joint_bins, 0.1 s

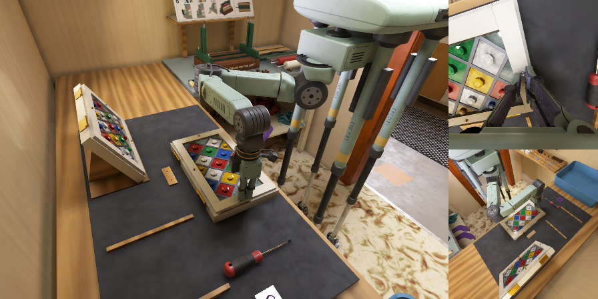R joints 36 92 -82 124 -84 95 -78, 585 174 67, 0 0 -100, 24 97 0, 7. Torso joints 617. Base. Camera 887 592 622, -38 -69 -61, -89 46 3

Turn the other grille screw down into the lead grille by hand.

128 129 128 129 128 128 173 0 128 128 128 128
